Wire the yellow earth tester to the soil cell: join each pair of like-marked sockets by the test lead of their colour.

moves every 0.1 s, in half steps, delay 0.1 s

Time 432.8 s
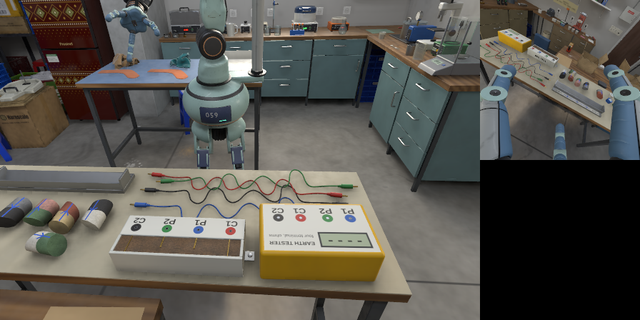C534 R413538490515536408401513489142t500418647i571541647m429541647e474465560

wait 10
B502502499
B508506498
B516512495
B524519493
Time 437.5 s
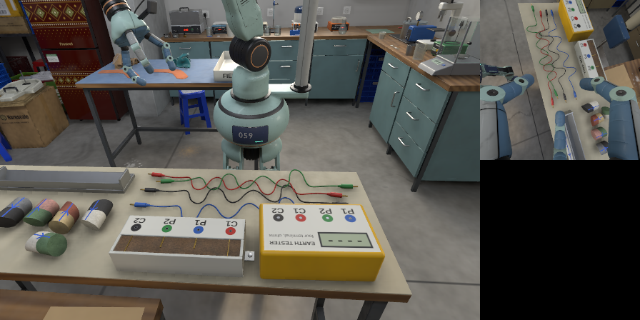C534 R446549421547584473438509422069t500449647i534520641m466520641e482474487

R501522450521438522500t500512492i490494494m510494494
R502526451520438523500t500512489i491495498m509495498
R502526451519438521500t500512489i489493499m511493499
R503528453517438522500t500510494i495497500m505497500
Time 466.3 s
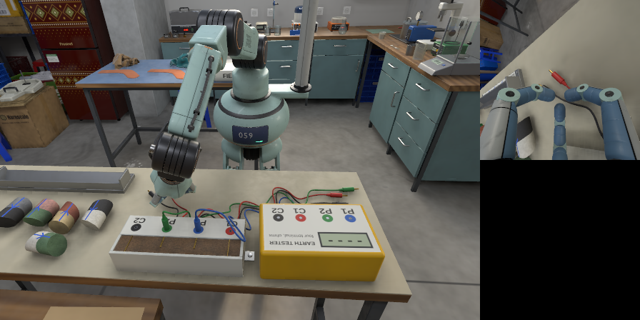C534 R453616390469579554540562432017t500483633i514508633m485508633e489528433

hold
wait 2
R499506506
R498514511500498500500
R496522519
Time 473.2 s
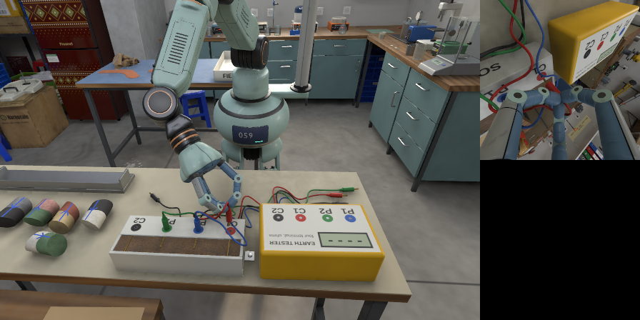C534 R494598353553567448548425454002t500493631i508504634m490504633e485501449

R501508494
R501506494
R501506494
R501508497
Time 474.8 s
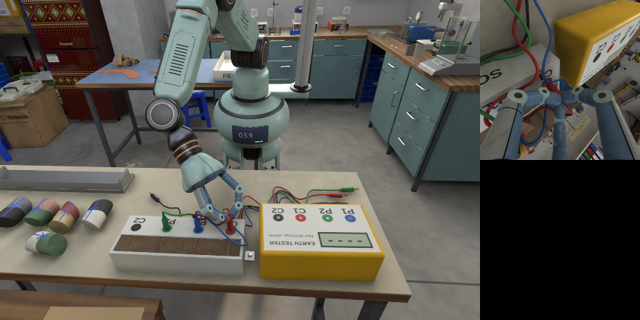C534 R495603351553566447548425454002t500494630i508505634m490505634e484504446

hold
R500512500
R500518500
R500524500
R502528499
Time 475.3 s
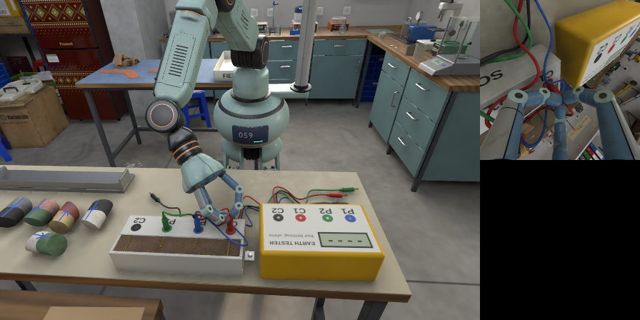C534 R495604351553566447548425455003t500495630i508507634m489507634e484505446

R502526499
hold
Rm509493494
hold
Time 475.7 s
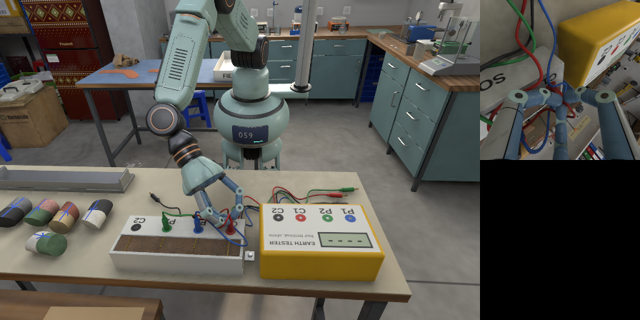C534 R495605352553566447548425455006t500495629i510508635m488509635e484506445

hold
R502510499505500504500t500500501i491492493m510492493
R502506499511500510500i490492493m511491493
R502504499515500512500t500501500
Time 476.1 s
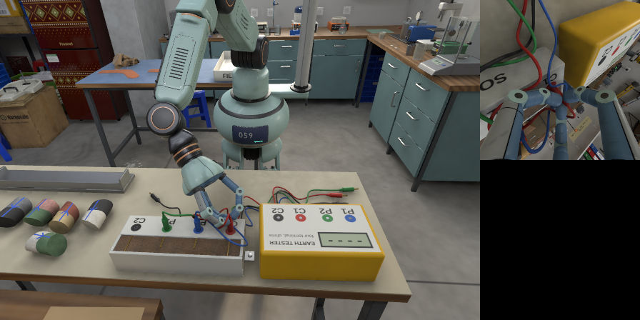C534 R494605352551568448550427453006t500494630i510508635m488509635e484506445

R502504499516500514500
R502508499
R500514500
R500518500
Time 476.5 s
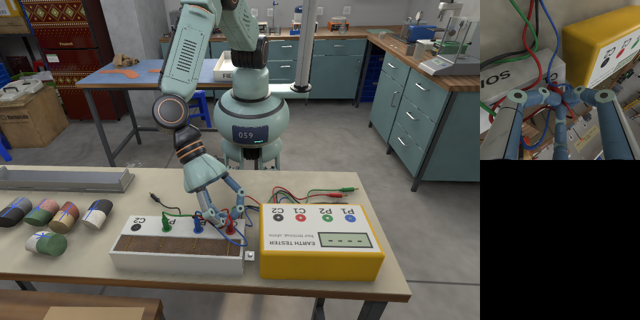C534 R495605352546575453555434448006t500493630i510507635m488508635e486504446

R502520499503500501500
R502518499
R502518499
hold
hold
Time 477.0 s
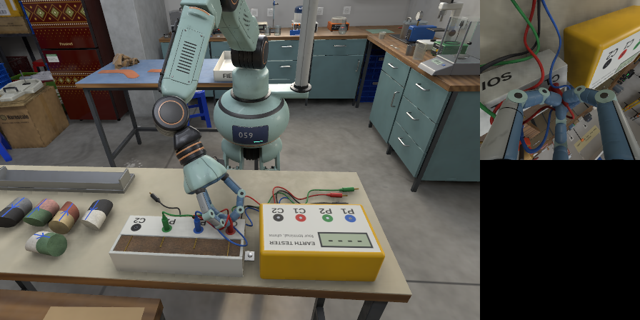C534 R494606352546576453555435448006t500494630i510508635m488509635e486505445

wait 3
R502512499
R502508499
R502504499
R502500499
R502498499
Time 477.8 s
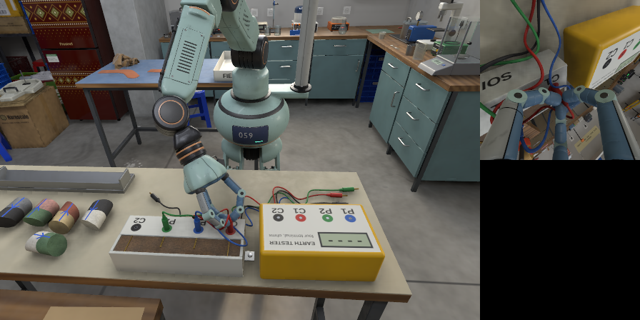C534 R494606352546576454555435447006t500493631i510507635m488508635e486504446

R500496500
Rt500500499i494496494m507496494
Rt500493501i501501496m500500496
Rt500489501i506504497m495503497
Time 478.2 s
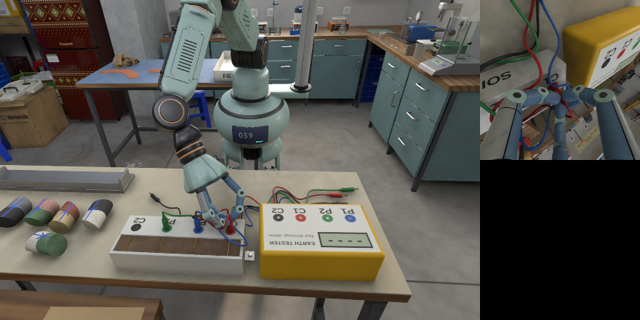C534 R495605352546576454555435447006t500491631i510505635m488506635e487504446

Ri507505499m494504498
R500500500
Ri503502500m497502500
hold
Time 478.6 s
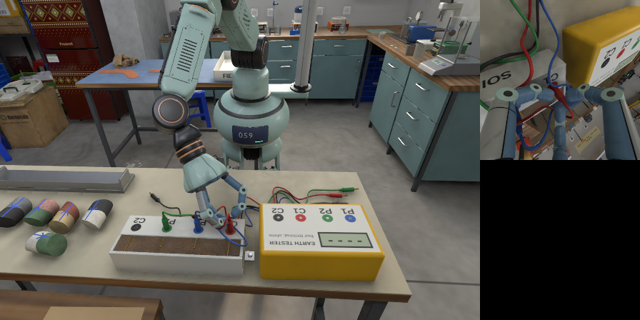C534 R494605352546576454555435447021t500481632i516509633m484509632e487504446

R498498501
R493488507
R485474517501500502500
R471456536506500506500
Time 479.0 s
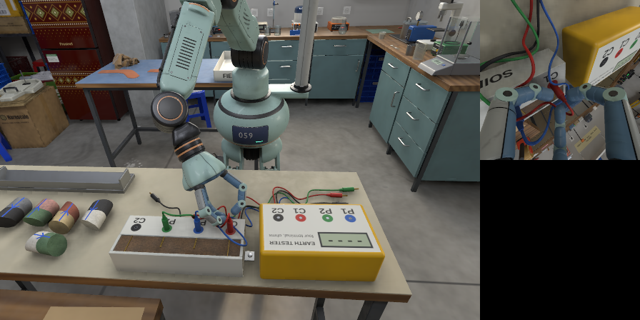C534 R493603353546576454555435447023t500481632i517510632m483510632e486503446

R461444554512500511500
R459444572525500524500m501500500
R455450584538500537500
R441464586546500544500
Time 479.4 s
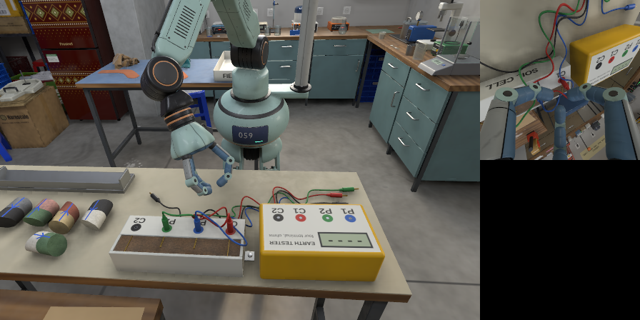C534 R483591368531589468564455438023t500481632i517510632m483510632e489490458

R429484577548500545500
R414510556548502545500
R404532536548502548500t500503500i497498500m502498500
R406552521548500548500t500502499i498499499m502498499
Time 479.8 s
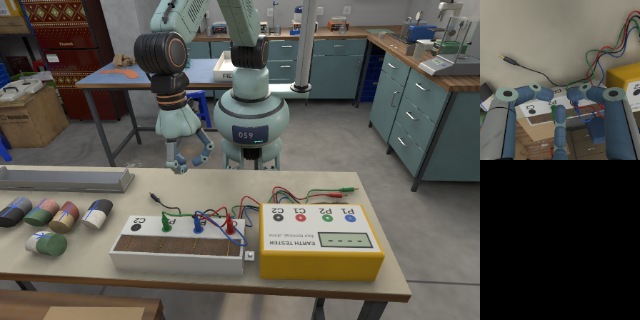C534 R465592382499600500571501430022t500481632i517510632m484510632e489492456

R413564513548500548500t500502500i497499500m502498500
R434576509547502546500t500501499i498499499m502499499
R458580508546500544500t500499501i501500501m499501501
R477574508537500538500t500501499i498499499m502499499
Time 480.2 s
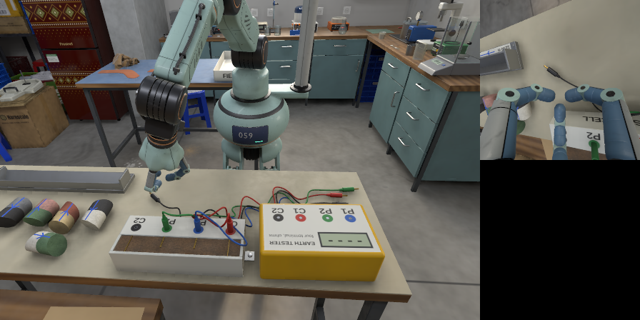C534 R450605385471591530565541436017t500483632i514509632m486508632e488506444

R488558508526500529500t500499501i501500501m499500501
R496534505513500516500t500502499i498499499m502499499
R498520504t500504498i495497497m505497497
R498508501t500500501i500500501m500500501
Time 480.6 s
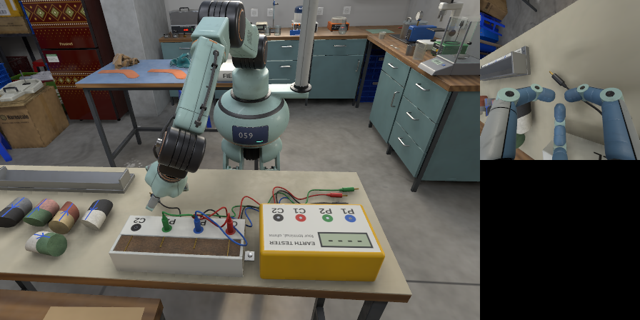C534 R447615387457579543556561444016t500484632i514508632m486508632e490523434

hold
hold
hold
hold
R498506504
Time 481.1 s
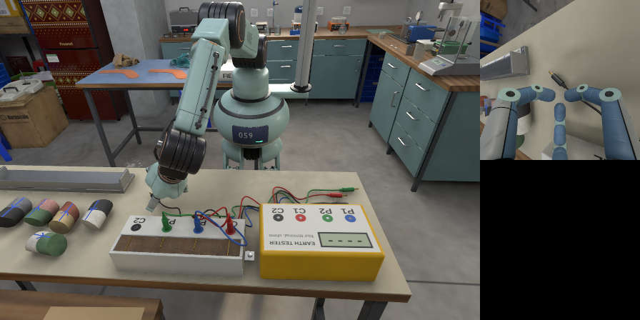C534 R447616387456579543556561444016t500483633i514508633m486508633e490524434

R494514509
R488522515
R485528517
R485532517
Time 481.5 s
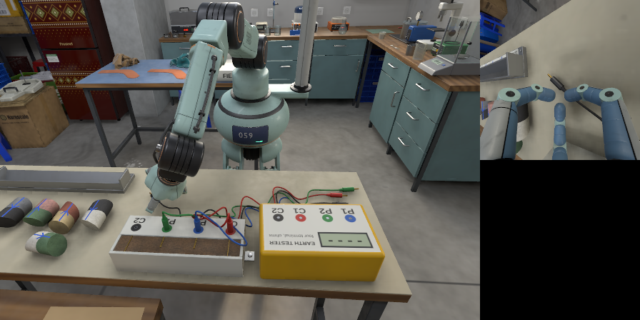C534 R445620389456579543556561444016t500483633i514508633m486508633e488525434

R485532514
R492522510
R496514505502500499500
hold
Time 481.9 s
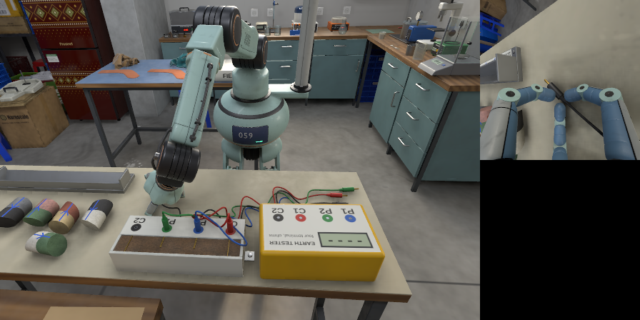C534 R443625392456579543556561444016t500483633i514508633m486508633e487526434

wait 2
Rt500505500i495498500m504498501
Rm504498500
Rt500505500i495498500m505498500
Rt500505500i495497500m505498500
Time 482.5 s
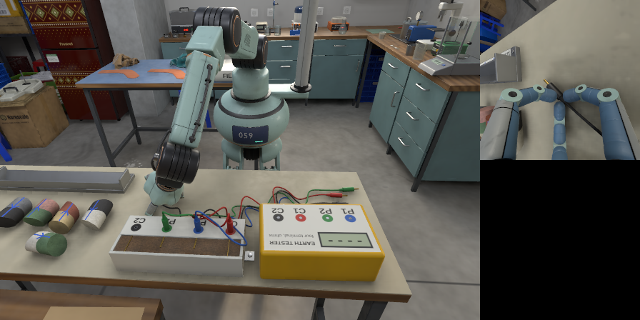C534 R443626392457579543556561444008t500488633i511506633m489505633e487527433

Rt500500499i495497500m501500500
Rt500501498i497498497m503499497
R498504501t500502497i495498495m506497495
Rt500502499i497499496m504499496
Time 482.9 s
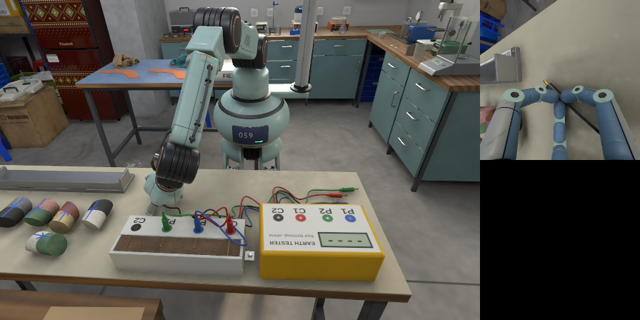C534 R443626392457579544556561444006t500488632i509504634m489505634e487527433

Rm504499497
Ri496499497
R500504500i495498496m505498497
hold
